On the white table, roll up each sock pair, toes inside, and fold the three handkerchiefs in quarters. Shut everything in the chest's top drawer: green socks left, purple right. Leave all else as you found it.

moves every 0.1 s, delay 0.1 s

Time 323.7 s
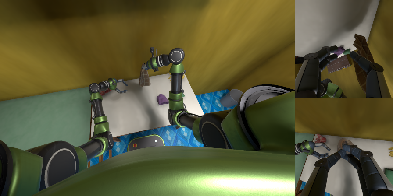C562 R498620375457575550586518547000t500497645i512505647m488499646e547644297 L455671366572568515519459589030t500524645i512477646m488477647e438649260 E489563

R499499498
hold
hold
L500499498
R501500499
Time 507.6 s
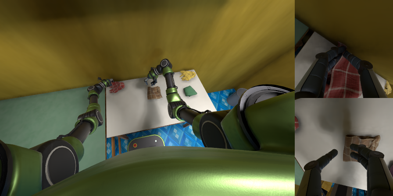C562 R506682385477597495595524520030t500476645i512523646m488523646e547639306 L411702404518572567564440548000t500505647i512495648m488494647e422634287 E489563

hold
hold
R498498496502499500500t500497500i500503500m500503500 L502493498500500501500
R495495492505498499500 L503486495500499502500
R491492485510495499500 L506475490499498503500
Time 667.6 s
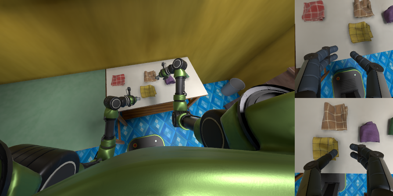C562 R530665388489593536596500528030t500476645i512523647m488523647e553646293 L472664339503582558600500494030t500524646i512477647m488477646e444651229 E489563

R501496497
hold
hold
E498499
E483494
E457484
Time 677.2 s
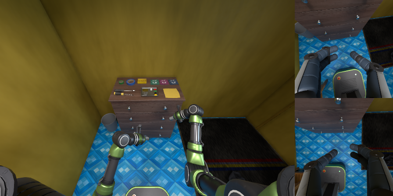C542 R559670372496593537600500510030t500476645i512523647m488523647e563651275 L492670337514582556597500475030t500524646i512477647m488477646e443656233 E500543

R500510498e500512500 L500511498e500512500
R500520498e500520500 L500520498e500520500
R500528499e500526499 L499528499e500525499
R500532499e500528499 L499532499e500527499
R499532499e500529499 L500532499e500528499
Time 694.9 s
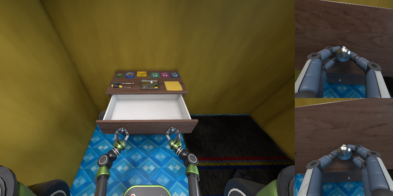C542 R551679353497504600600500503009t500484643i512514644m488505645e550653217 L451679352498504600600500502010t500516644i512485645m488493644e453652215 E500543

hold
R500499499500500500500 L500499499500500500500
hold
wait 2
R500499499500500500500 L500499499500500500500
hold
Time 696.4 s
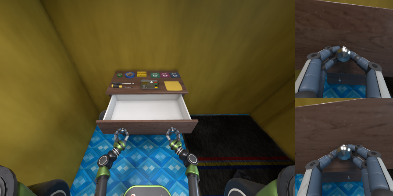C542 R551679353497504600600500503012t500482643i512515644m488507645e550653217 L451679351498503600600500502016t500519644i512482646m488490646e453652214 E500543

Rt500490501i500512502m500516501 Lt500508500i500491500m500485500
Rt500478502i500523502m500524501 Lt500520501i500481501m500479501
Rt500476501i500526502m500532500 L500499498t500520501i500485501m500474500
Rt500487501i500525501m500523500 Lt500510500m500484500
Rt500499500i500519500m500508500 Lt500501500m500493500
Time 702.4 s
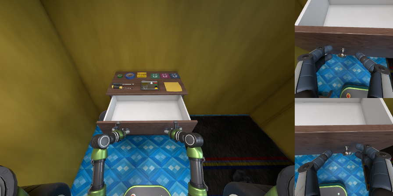C542 R548666348506570571599489502056t500463645i512537646m488536647e556655229 L453665347491570571599511502056t500537645i512464647m488464646e448654227 E500543

R500469499e500472501 L500469499e500472502
R500471499e500472500 L500471499e500472501
R500472499e500472500 L500472499e500472501
R500472499e500472500 L500472499e500472500
R500473499e500472499 L500473499e500472500
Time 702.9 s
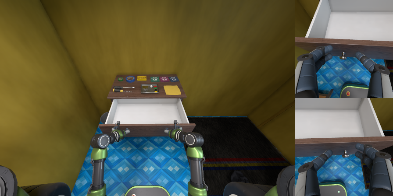C542 R548665348506570571599489502056t500463645i512537646m488536647e556656230 L453664347491570571599511502056t500537645i512464647m488464646e448656227 E500543

R500477499e500472498 L500477499e500472498
R500485499e500478497 L500484499e500478498
L500492499
hold
R500498499
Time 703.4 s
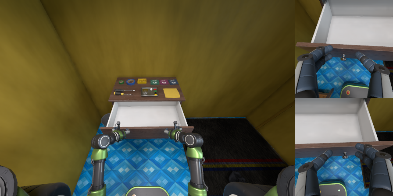C542 R548667349506570571599489502056t500463645i512537646m488536647e556656229 L453666347491570571599511502056t500537645i512464647m488464646e448655227 E500543

hold
hold
hold
B499500502
B492500509
B481500522
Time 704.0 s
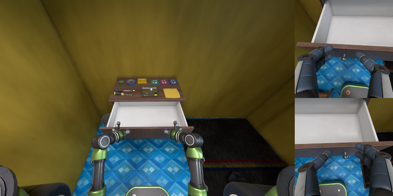C542 R548667348506570571599489502056t500463645i512537646m488536647e555656228 L453666347491570571599511502056t500537645i512464647m488464646e448655226 E500543

L500498496500500500500 B469499536
L499497494 B458498549
B449498560
B442497568
B437497573
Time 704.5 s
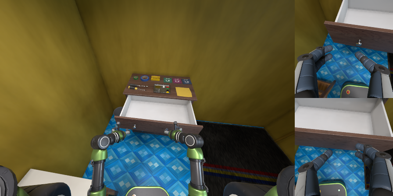C542 R548666348506570571599489502056t500463645i512537646m488536647e556656230 L453666346491570571599510502056t500537645i512464647m488464646e449655231 E500543

B435496576
B435496577
B438496575
B442496569
B449497560
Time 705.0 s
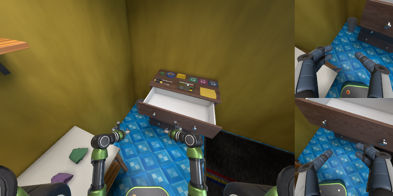C542 R548666349506570571599489502056t500463645i512537646m488536647e556656230 L453666347491570571599510502056t500537645i512464647m488464646e448656228 E500543

B458498550
B469499538
B480500524
B491501511
B498503507
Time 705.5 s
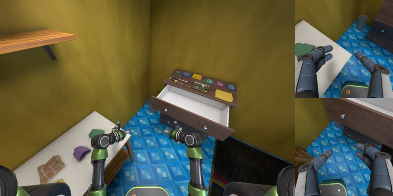C542 R548666349506570571599489502056t500463645i512537646m488536647e555656231 L453666348491570571599511502056t500537645i512464647m488464646e448656228 E500543

B500508513
B498514523
B496520533
B494526543
B493531552
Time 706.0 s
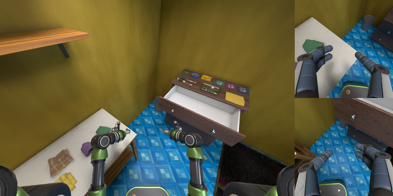C542 R547666348506570571599490502056t500463645i512537646m488536647e555656228 L452666347491570570599511502056t500537645i512464647m488464646e447656226 E500543

B492535559
B491539565
B490543571
B489545577
B489547581
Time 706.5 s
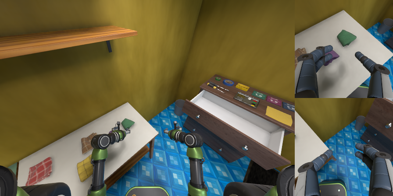C542 R548666348506570571599489502056t500463645i512537646m488536647e555656228 L453666347491570570599511502056t500537645i512464647m488464646e447656226 E500543

B488548583
B488549583
B488549583
B488548581
B489546579
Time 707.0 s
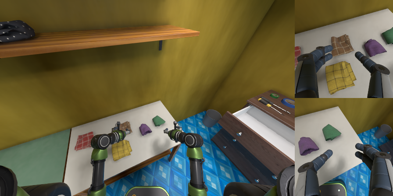C542 R548666348506570571599489502056t500463645i512537646m488536647e556656228 L453666347491570570599510502056t500537645i512464647m488464646e448656226 E500543

B489544575
B490541570
B491537564
B493533557
B494529549
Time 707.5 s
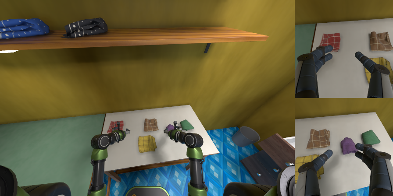C542 R548666348506570571599489502056t500463645i512537646m488536647e556656229 L453666347491570571599510502056t500537645i512464647m488464646e449656227 E500543

B495524540
B497518531
B498512521
B499506511
hold
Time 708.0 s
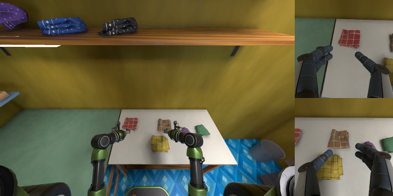C542 R548666349506570571599489502056t500463645i512536646m488536647e557656229 L454666347491570571599510502056t500537645i512464647m488464646e449656227 E500543

hold
hold
hold
hold
E501503
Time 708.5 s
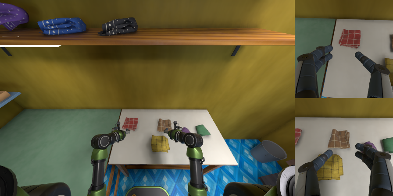C542 R548666348506570571599489502056t500463645i512536646m488536647e555656229 L453666347491570571599511502056t500537645i512464647m488464646e448656227 E500543

E500520
E500545
E500565
E500566
E500546
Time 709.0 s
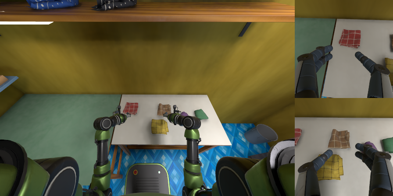C555 R548663352506570571599489502056t500463645i512536646m488536647e555652233 L453662351491570571599511503056t500537645i512464647m488464646e448652230 E500555

hold
hold
hold
hold
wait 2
R498502502498501500500t500505500i500495500m500495500 L503502503498500500500t500495500i500505500m500505500
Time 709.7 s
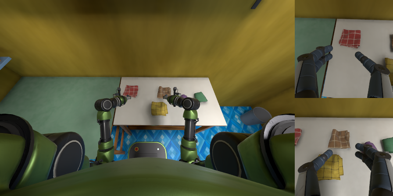C560 R548662354506570571599489503056t500463645i512536646m488536647e556651234 L453661352491570570599511503056t500537645i512465647m488464646e448651232 E500560

R495505507496501501500 L506505509496500500500
R491511514492502501500t500505500i500495500m500495500 L511511518492500499500t500495500i500505500
R488516520489503502500t500501500i500499500m500499500 L515515525489501499500t500499500i500501500m500500501
R486520524486504502500t500505499i500496499m500496499 L518520530487501498500t500495499i500504499m500504500
R485522526485505502500t500502500i500497500m500498500 L519523532485501498500t500498500i500502500m500503500
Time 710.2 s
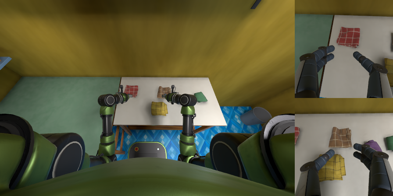C560 R544666359507578563600491500046t500468645i512531646m488531646e557652244 L457666359492578563600510501046t500532645i512470646m488468647e446652244 E500560

R484524527485505502500t500505499i500496499m500496499 L520524533484500498500t500496499i500504499
R484525527485504502500t500500501i500499501m500500501 L520525533484500499500t500491498i500507499m500507499
R485526528484504502500 L519525533484501499500t500501500i500500501m500501500
R485526528484504503500 L518526533484501499500t500503501i500498501
R485527528484505503500 L517527533484501498500
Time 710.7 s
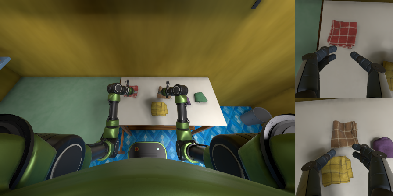C560 R538677370508590544600493496042t500470646i512529647m488530647e556651263 L465677372494590544600508498038t500528645i512473647m488473646e447651265 E500560

R485528528484505503500 L516528533484501498500i500498500
R485528529484505503500 L516528532484501498500
R486528529484505503500 L516529532484501498500
R486528530484505504500 L515529533483501498500
R487529529484506505500 L514530532483502498500
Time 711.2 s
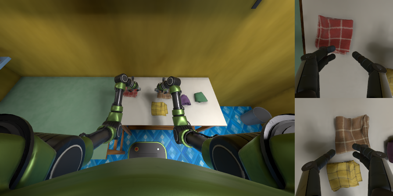C560 R532689381507597521599496490042t500470646i512529647m488530647e554646282 L471689385496597522600505496041t500530645i512471647m488472646e449643288 E500560

R489532525485505505500 L511531527484502498500
R493533520487505504500 L508533520486502499500
R496530512490503503500 L504530511491501499500
R499523506 L501524505495500500500
R500514501 L500514500498500500500
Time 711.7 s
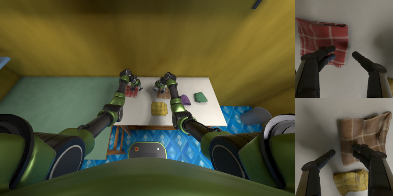C560 R529702388502600504599498485042t500470646i512529647m488530647e552638297 L474702393498600504600502493041t500530645i512471647m488472646e451632305 E500560

L500506499
hold
hold
hold
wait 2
R500500499
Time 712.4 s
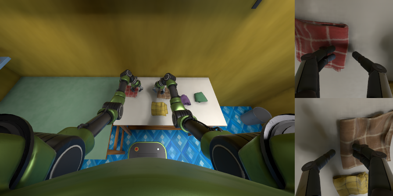C560 R529704389502600503599498485042t500470646i512529647m488530647e553638298 L474704393498600504600502493041t500530645i512471647m488472646e451631307 E500560

R500501499 L500501498
R500502499 L500502499
R500502499 L500503499
R500502499 L500502499
R500502499 L500502499
R500502499
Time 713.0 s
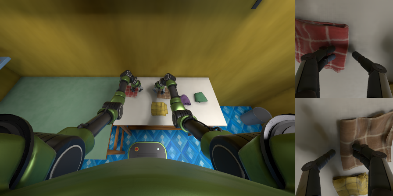C560 R529705389502600503599498485042t500470646i512529647m488530647e552638298 L474705393498600504600502493041t500530645i512471647m488472646e451631307 E500560

R500502499 L500502499
R500502499 L500502499
R500502499 L500502498
R500503499 L500502498
R500503499m500499500 L500502499
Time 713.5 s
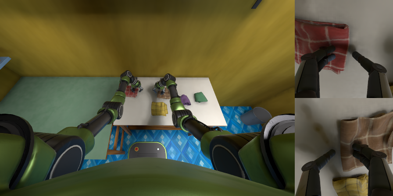C560 R529706389502600503599498485042t500470646i512529647m488529647e552638299 L474706393498600504600502493041t500530645i512471647m488472646e451630308 E500560

R500499499 L500499499
Lm500499501
hold
Rm500500499
hold
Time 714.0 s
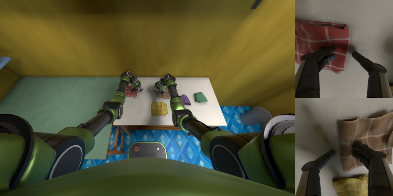C560 R529706389502600503599498485042t500470646i512529647m488529646e552638299 L474706393498600504600502493041t500530645i512471647m488472647e451630308 E500560

Lm500499500
hold
R501500499t500506500i500494500m500496501 L499500499t500496500i500505500m500505500
R502501498 L498500499
R504501498t500506500i500494500 L497501499t500496500i500505500m500505500
R504501498t500506500i500494500m500495500 L496501499t500496500i500505500m500505500
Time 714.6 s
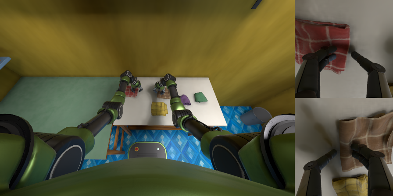C560 R530706389502600504599498485032t500476646i512524647m488526647e553638299 L474706393498600504600502493034t500526645i512475647m488475647e451630308 E500560

R505501498t500506500i500494500m500495500 L496501499t500496500i500505500m500505500
R504501498t500506500i500494500m500495500 L496501499t500496500i500505500m500505500
R504501498t500506500i500494500m500495500 L496501499t500496500i500505500m500505500
R504501498t500506499i500494499m500495500 L495500499t500496500i500505500m500505500
R504501498t500506499i500494499m500496500 L495500499t500496500i500505500
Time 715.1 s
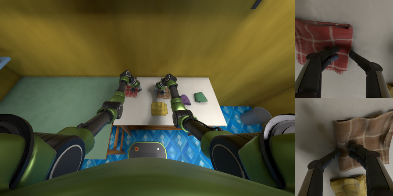C560 R531706389502600503599498485016t500484646i512516647m488519646e553638298 L472706394498600504600502493022t500520645i512482647m488481646e450630308 E500560

R504501498t500506500i500494500m500496501 L495500499t500496500i500505500m500504500
R504501498t500505500i500495500m500496500 L495500499t500496500i500505500m500504500
R504501498t500505500i500495500m500496500 L495500499t500496500i500505500m500504500
R505501498t500506500i500494500m500496501 L496500499t500496500i500505500m500504501
R505500498t500506500m500496501 L496500499t500495500i500505500m500503501
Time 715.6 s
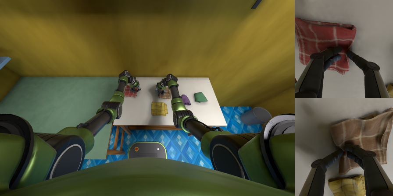C560 R533706389502600503599499485004t500490646i512509647m488514646e554638298 L470706394498600504600502493011t500515646i512489647m488487646e449630308 E500560

R505501498t500507499i500494499m500496500 L496500499t500495500i500505500m500504501
Rt500502499i500493499m500495500 Lt500494500i500506500m500505500
Rm500494499 L497501499t500494500i500506500m500505500
Ri500494499m500494500 Lt500493499i500506500m500506500
Rm500494500 L499501499t500498499i500505500m500506500
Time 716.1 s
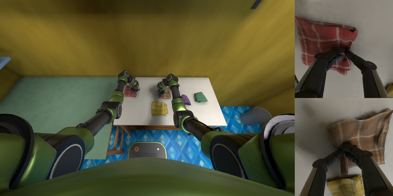C560 R534706389502600504599499485000t500489647i512504648m488509647e554638298 L469706394498600504600502493001t500512647i512496647m488492647e449630309 E500560

Ri500497499m500499500 Li500504499m500506499
Rt500509496i500494497m500496498 Lm500507499
Rt500513494i500491496m500493496 Lt500493497i500504498m500504498
Rt500516493i500489495m500490496 Lt500489496i500507497m500505497
Lt500485494i500509496m500507496
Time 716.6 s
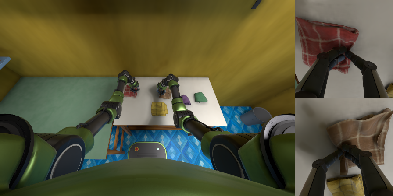C560 R534706388502600503599499485000t500490647i512504647m488508646e554638298 L469706394498600504600502493000t500510646i512498647m488498646e449630308 E500560

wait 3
R501498499 L499497499
R502494499 L498494499
R502491499 L498491499i500509496
R502489499 L498489499
R502488499 L498488498
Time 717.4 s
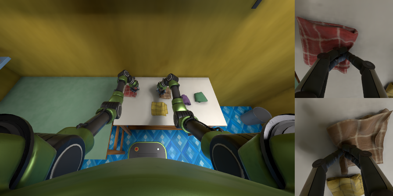C560 R534704388502600503599499485000t500490646i512504648m488508647e555639297 L469704394498600504600502493000t500506644i512500647m488498645e449631307 E500560

R502488499 L498487498
R502488499 L498488499
R502488499 L498488499
R502488499 L498488499
R502489499 L498489499
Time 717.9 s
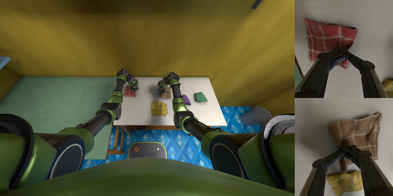C560 R535700388502600504599499485000t500490646i512504648m488508647e555639297 L468700394498600504600502493000t500506644i512500647m488498645e448631306 E500560

L498492499
hold
R500498499
hold
hold
Lt500496498i500501498m500502499
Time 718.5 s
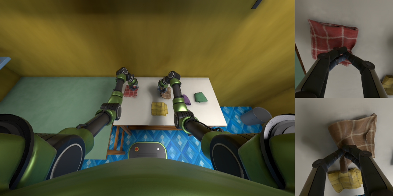C560 R536697388502600503599498485000t500490646i512504648m488508647e555639297 L467698393498600504600502493000t500506644i512500647m488498645e448632306 E500560

Lt500499500i500498499m500499500
Li500499499
hold
L501499499499498498500t500506501i500493501m500493502
L502500498498496496500t500520501i500482501m500481502
L502500498t500525501i500471501m500476501
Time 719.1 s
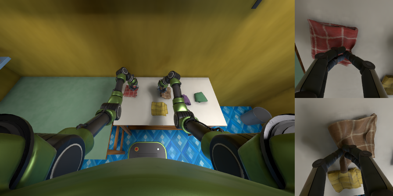C560 R536697388502600503599498485000t500490646i512504648m488508647e555639297 L468698393500600503600500496014t500518646i512487647m488486647e448631306 E500560

L502500497t500524500i500476500m500474500
L503500497i500482499m500482499
L503500497
L503500497
L503501497i500498500
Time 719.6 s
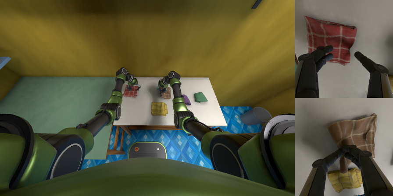C560 R536697388502600503599498485000t500490646i512504648m488508647e555639297 L469698393502600502600498497055t500537646i512464646m488464647e448632306 E500560

hold
L503501497
hold
L503500497
L503500498
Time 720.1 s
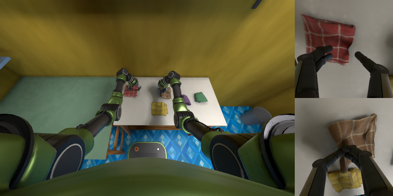C560 R536698388502600503599498485000t500490646i512504648m488508647e555639297 L470699392502600502600498497056t500537646i512464646m488464647e448632305 E500560

L503501498
L502503498
L501506498
L500509498
L500510499
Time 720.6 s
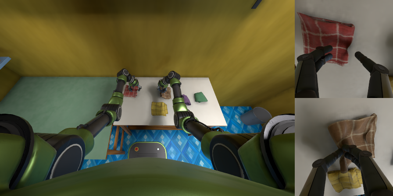C560 R536698388502600503599498485000t500490646i512504648m488508647e555639297 L470701392502600502600498497056t500537646i512464646m488464647e449632305 E500560

L500509499
L500509499
L500507499
L500506499
hold
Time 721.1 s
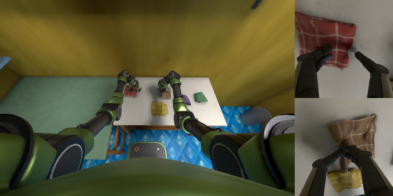C560 R536698388502600503599498485000t500490646i512504648m488508647e555639297 L470704392502600502600498497056t500537646i512464646m488464647e449632306 E500560

hold
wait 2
L500500498
L500501499
L500503499
L500503499
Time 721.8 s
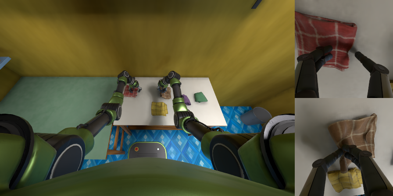C560 R536698388502600503599498485000t500490646i512504648m488508647e555639297 L470705392502600502600498497056t500537646i512464646m488464647e449631306 E500560

L500503499
L500503499
hold
hold
Lm500500501
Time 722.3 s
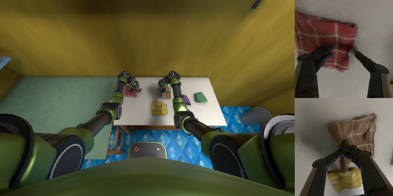C560 R536697388502600504599499485000t500490646i512504648m488508647e555639297 L470706392501600502600499497056t500537646i512464646m488464646e449631307 E500560

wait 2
L499503498t500491500i500508501m500508501
L498503498499501500500t500488499i500512500m500512500
L497503498t500487499i500512500m500512500
L497504498t500488500i500513500m500512500
L496503498500500500500t500496500i500511500m500512500
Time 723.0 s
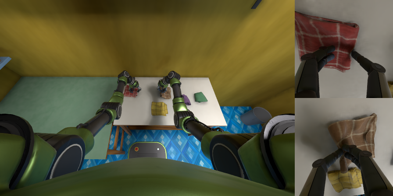C560 R536697388502600503599498485000t500490646i512504648m488508647e555639297 L470706392500600501600500496035t500524645i512473647m488472646e449631308 E500560

R500499499 L496503498t500496500i500506500m500510500
L497503498t500497500i500506500m500505500
L497503498t500499500i500501500m500502500
L496503498t500496499i500504499m500503499
L496503498t500492497i500507498m500507498
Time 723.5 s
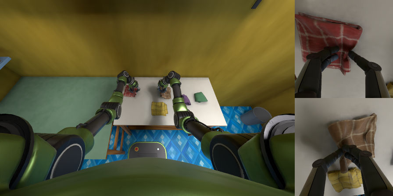C560 R536697388502600503599499485000t500490646i512504648m488508647e555639297 L468706393500600502600501497022t500520645i512481647m488480646e448631308 E500560

L495503498t500489496i500509497m500508498
L495502498
L495502498m500505499
Lt500497500i500502500m500503500
Lt500500501i500500501m500501501
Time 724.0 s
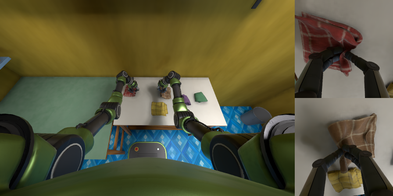C560 R536697388502600503599499485000t500490646i512504648m488508647e555639297 L466706392500600502600500497006t500511642i512489644m488487644e447631308 E500560

Lt500501501i500499501m500499501
L499501498t500502501i500499501
Lt500502501m500498501
Lt500502501i500498501m500497501
Lt500502501
Lm500497502
Lm500497502
hold
Li500498501
hold
Lt500497499i500501500m500499500
Lt500493497i500504499m500502499
